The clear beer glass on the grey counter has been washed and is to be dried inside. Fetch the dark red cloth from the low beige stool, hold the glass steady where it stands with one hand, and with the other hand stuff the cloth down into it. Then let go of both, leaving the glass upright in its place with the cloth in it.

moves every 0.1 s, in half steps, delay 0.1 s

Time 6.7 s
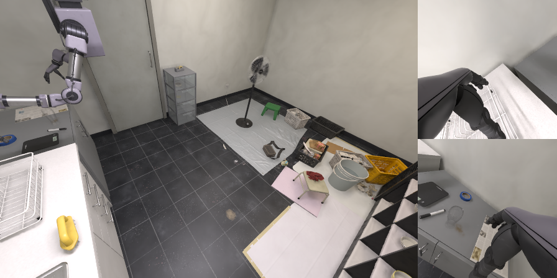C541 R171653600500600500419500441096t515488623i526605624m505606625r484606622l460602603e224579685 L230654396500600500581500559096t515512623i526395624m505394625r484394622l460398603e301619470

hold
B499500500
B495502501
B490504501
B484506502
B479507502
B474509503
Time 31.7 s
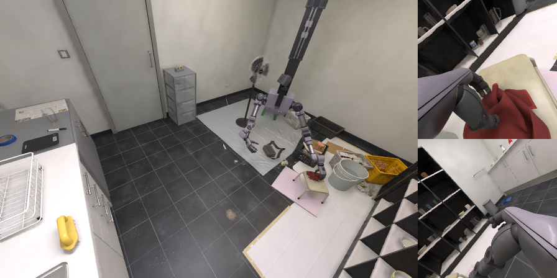C541 R648793560589525463462500408096t515488623i526605624m505606625r484606622l460602603e655795670 L837869523500600500474500597050t515485624i523421626m505421625r486420622l465420609e810787618

L500512500
hold
hold
hold
hold
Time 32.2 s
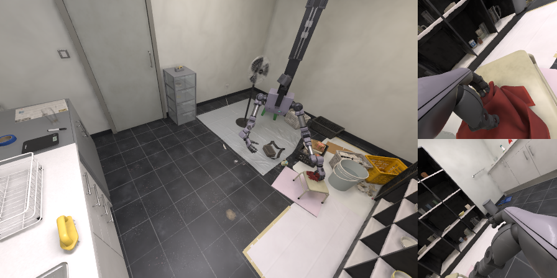C541 R648793560589525463462500408096t515488623i526605624m505606625r484606622l460602603e655795670 L837871523500600500474500597050t515485624i523421626m505421625r486420622l465420609e809787617

L500504500
L500510500
L500512500
L500512500
L500514500
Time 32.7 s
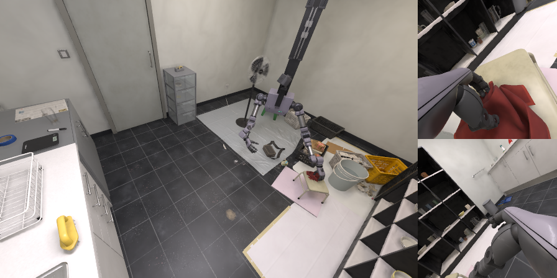C541 R648793560589525463462500408096t515488623i526605624m505606625r484606622l460602603e655795670 L837873523500600499474501597049t515485624i523422625m505421625r486420622l465420609e807786614

L500500502
hold
hold
Li500499500
hold
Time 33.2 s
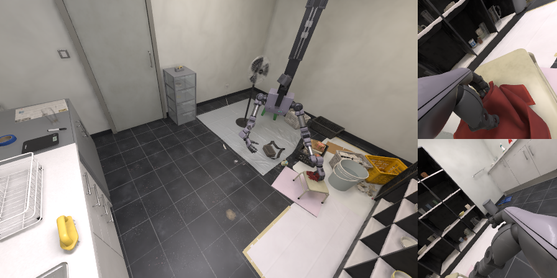C541 R648793560589525463462500408096t515488623i526605624m505606625r484606622l460602603e655795670 L837872523500600500474501597050t515485624i523420626m505421625r486420622l465420609e807786614

hold
Lt500499500i500501500m500501500r500501500l500501500
Lt500495500i500505500m500505500r500505500l501505500
hold
Lt500495500i500505500m500505500r500505500l501505500
Lt500496500i500505500m500505500r500505500l501505500
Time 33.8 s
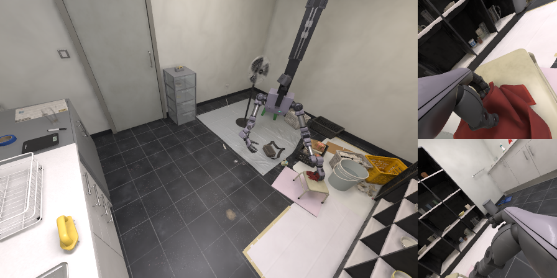C541 R648793560589525463462500408096t515488623i526605624m505606625r484606622l460602603e655795670 L837872523500600500474500597041t515481624i523425625m505425625r487425622l466425609e807786614

Lt500496500i500505500m500505500r500505500l501505500
Lt500496500i500505500m500505500r500505500l501505500
Lt500496500i499505500m500505500r500505500l501505500
Lt500496500i499505500m500505500r500505500l501505500
Lt500496500i499506500m500505500r500505500l501505500
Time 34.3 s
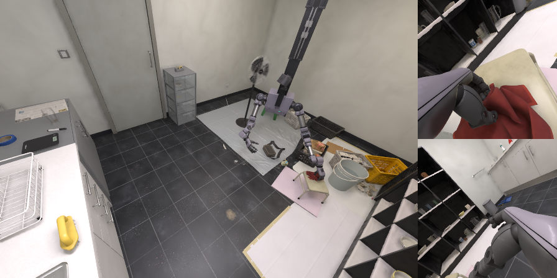C541 R648793560589525463462500408096t515488623i526605624m505606625r484606622l460602603e655795670 L837872523500600500474500597029t515476625i522431626m505433625r487433622l468433609e807786614

Lt500495500i499506500m500505500r500505500l501505500
Lt500495500i499506500m500505500r500505500l501505500
Lt500495500i499506500m500505500r500505500l501505500
Lt500495500i499506500m500505500r500505500l501505500
Lt500494500i499507500m500505500r500505500l501505500
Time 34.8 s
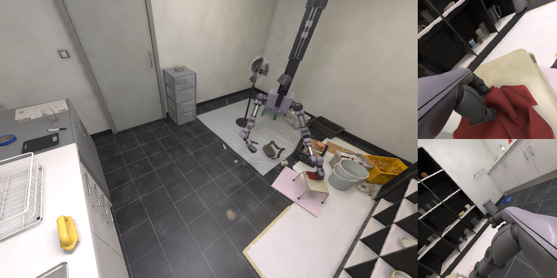C541 R648793559589525463462500408096t515488623i526605624m505606625r484606622l460602603e655795670 L837872523500600500474500597016t515471625i522439626m505440626r488440622l469440609e807786614

Lt500494500i499507500m500506500r500505500l501505500
Lt500493499i499508499m500506499r500506500l501505500
Lt500492499i499509498m500506499r501506500l501505500
Lt500492499i499509498m500506499r501506500l501506500
Lt500497499i500503499m500506500r501506500l501505500
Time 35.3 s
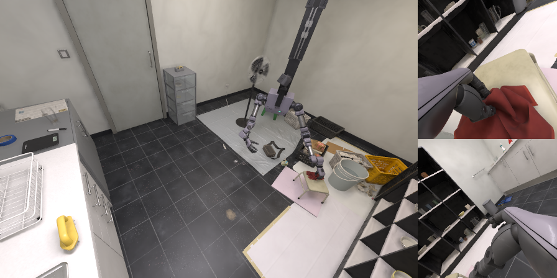C541 R648793559589525463462500408096t515488623i526605624m505606625r484606622l460602603e655795670 L837872523500600500474500597007t515468625i521445626m505446626r489448622l471447610e807786614

Li500503499m500506500
Lt500494499i500504499
Lt502480494i499511496m500504497
Lt503467487i499518493m500507495
Lt506456478i498524488m500511492
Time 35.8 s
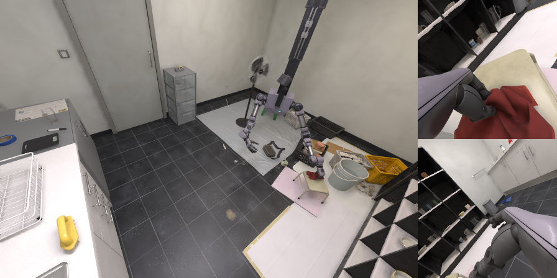C541 R648793559589525463462500408096t515488623i526605624m505606625r484606622l460602603e655795670 L837872523500600500474500597005t515468626i521447626m505449626r489453622l472451610e807786614

Li498524489
Lm500511494
hold
Lm500512494
hold
L499502504
L499498504t506459479i498525488
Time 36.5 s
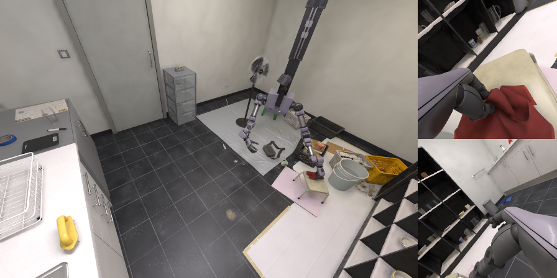C541 R648793559589525463462500408096t515488623i526605624m505606625r484606622l460602603e655795670 L837872523500600500474500597002t515464625i521447626m505448626r489453622l472451610e807786615

L499488504
L500474502t506460479
L500456500
L502440500
L502426500
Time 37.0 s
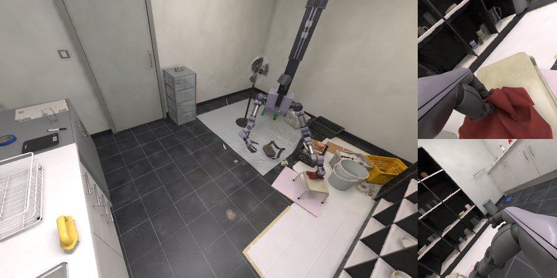C541 R648793560589525463462500408096t515488623i526605624m505606625r484606622l460602603e655795670 L837863523501600500474500597002t514464625i521446627m505448626r489453622l472451610e816787622

L498416500500502502500
L490414500502504502500
L476424499503506505500
L455440499505510507500
L430460502506516509500
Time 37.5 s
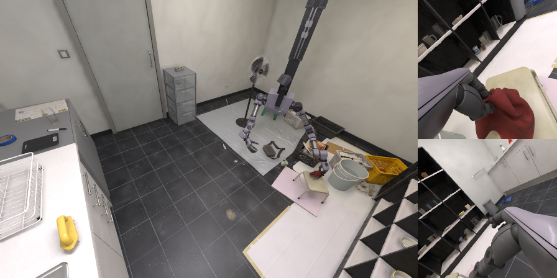C541 R648793560589525463462500408096t515488623i526605624m505606625r484606622l460602603e655795670 L832843523498600501478499598002t514464625i521446627m505448626r489453622l472451610e829781628

L411478505510520512500
L399490506510524512500
L389490504509528514500
L391486507507530514500
L394480509507532514500
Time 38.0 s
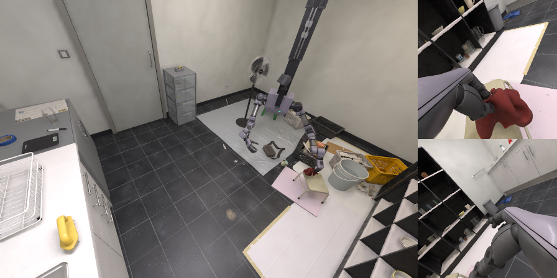C541 R648793560589525463462500408096t515488623i526605624m505606625r484606622l460602603e655795670 L808839525490599509498490600002t514464625i521446627m505448626r489453622l472451610e823784626

L395476514505532513500
L395472514504534513500
L399468515504534513500
L401464517502534513500
L404460520500536512500
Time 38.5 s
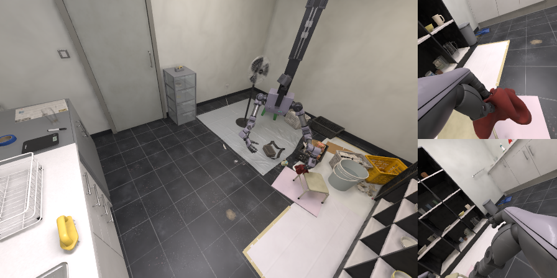C541 R648793560589525463462500408096t515488623i526605624m505606625r484606622l460602603e655795670 L780832529483597517529489595001t515463625i521446627m505448626r489453622l472451610e814788623

L406458522498536512500
L412458523498536512500
L416454524496536511500
L420452525494536511500
L427452526494536509500
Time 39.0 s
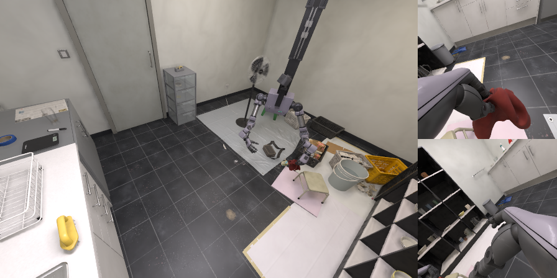C541 R648793560589525463462500408096t515488623i526605624m505606625r484606622l460602603e655795670 L754819536480596520562497578001t515463625i521446627m505448626r489453622l472451610e805791620

L431452527494536509500
L433450529492536511500
L437450530490534510500
L441450531488534510500
L443450531488536510500
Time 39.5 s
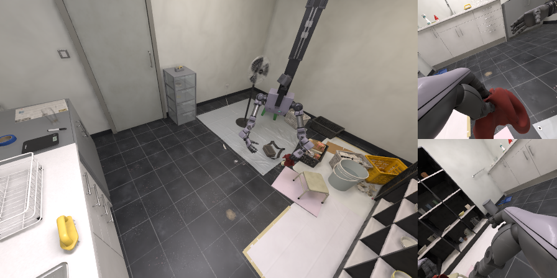C541 R648793560589525463462500408096t515488623i526605624m505606625r484606622l460602603e655795670 L739807543478596518582507557001t516463625i521446627m505448626r489453622l472451610e797792617

L447450532488536508500
L451450531486534507500
L455450532486532509500
L459452533486532509500
L460450535484534507500
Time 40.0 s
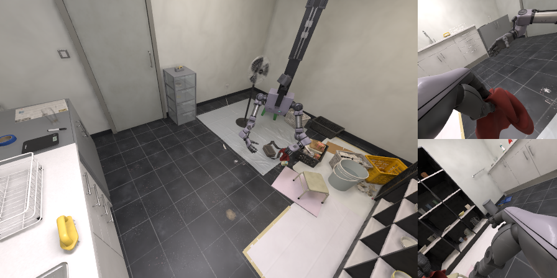C541 R648793560589525463462500408096t515488623i526605624m505606625r484606622l460602603e655795670 L725794551476596513594520527001t516463625i521446627m505448626r489453622l472451610e788792614

L465454534484532507500
L467454532484530507500
L472460529484528507500
L479468524489522506500
L486478518493516505500
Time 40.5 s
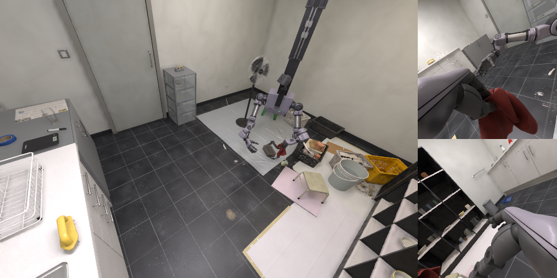C541 R648793560589525463462500408096t515488623i526605624m505606625r484606622l460602603e655795670 L716782560473596505596527497001t516463625i521446627m505448626r489453622l472451610e781791611

L492488509495510503500
L495494503
hold
hold
hold
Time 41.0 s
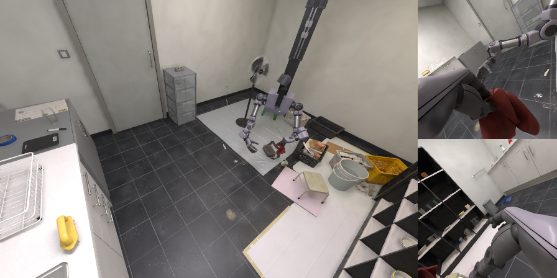C541 R648793560589525463462500408096t515488623i526605624m505606625r484606622l460602603e655795670 L715780561471596504595529491001t516462625i521446627m505448626r489453622l472451610e779791611

hold
hold
hold
hold
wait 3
R500496500 L500498500
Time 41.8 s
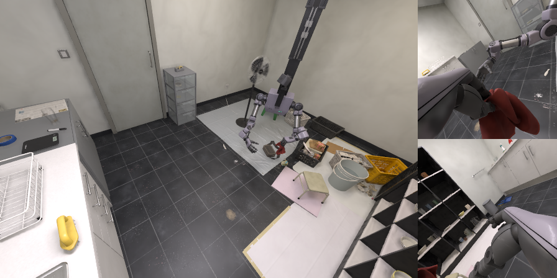C541 R648793560589525463462500408096t515488623i526605624m505606625r484606622l460602603e655795670 L715780561471596504595529491001t516462625i521446627m505448626r489453622l472451610e779791611

R500490500e500490500 L500490500e500490500
R500480500e500478500 L500480500e500478500
R500470500e500468500 L500470498e500468500
R500464500e500462500 L500464498e500462500
R500454500e500458500 L500454500e500456498
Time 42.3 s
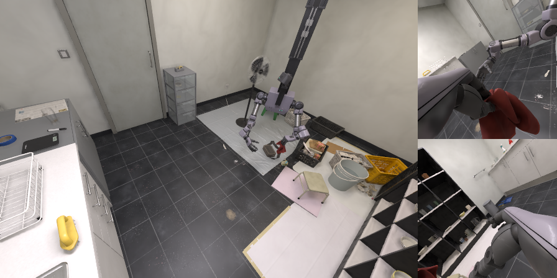C541 R648786560589525463462500408096t515488623i526605624m505606625r484606622l460602603e655789670 L715773561471596504595529491001t516462625i521446627m505448626r489453622l472451610e779785611

R500446500e500454498 L500444500e499452496
R500448500e500456498 L500448500e499454496
R500456498e500458498 L500456500e498458498
R500458500e500458500 L500458502e500458500
R500458500e500458500 L500458502e500458500
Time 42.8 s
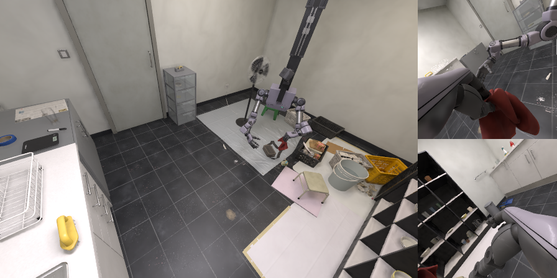C541 R648774560589525463462500408096t515488623i526605624m505606625r484606622l460602603e655777670 L715761561471596504595529491001t516462625i521446627m505448626r489453622l472451610e779773610

R500460500e500458500 L500460500e500458500
R500458500e500458500 L500458500e500458500
R500460500e500458500 L500460500e500460500
R500456500e500458500 L500456500e500456500
R500458500e500458500 L500458500e500458500
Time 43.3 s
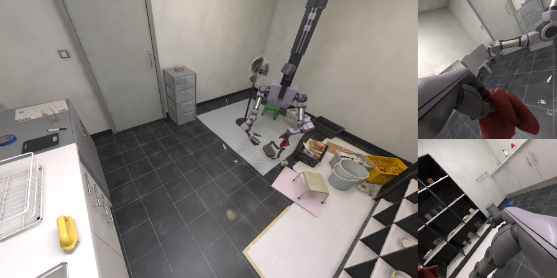C541 R648762560589525463462500408096t515488623i526605624m505606625r484606622l460602603e655766670 L715748561471596504595529491001t516462625i521446627m505448626r489453622l472451610e779761610

R500462500e500460500 L500462500e500460500
R500460500e500458500 L500460500e500460500
R500458500e500458500 L500458500e500458500
R500458500e500458500 L500458500e500458500
R500460500e500458500 L500460500e500460500
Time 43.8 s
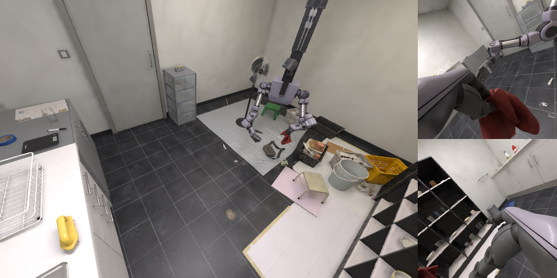C541 R648751560589525463462500408096t515488623i526605624m505606625r484606622l460602603e655755670 L715738561471596504595529491001t516462625i521446627m505448626r489453622l472451610e779750610

R500458500e500458500 L500458500e500458500
R500458500e500458500 L500458500e500458500
R500460500e500458500 L500460500e500458500
R500458500e500458500 L500458500e500458500
R500458500e500458500 L500458500e500458500
